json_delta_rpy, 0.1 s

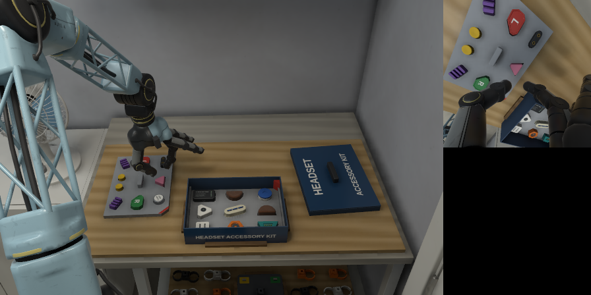R 681 -159 106, 4 -11 -99, 33 -94 12, 23, tips 0 -23 175, 30 125 157, 0 23 178, -30 125 157. Base. Camera -302 -151 943, 77 -15 -63, -22 -98 -3

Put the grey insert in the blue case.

{"arm": {"position": {"x": 7.1, "y": 14.7, "z": -3.1}, "rotation": {"roll": 1.5, "pitch": 0.2, "yaw": -7.3}, "grip": 0.16}}
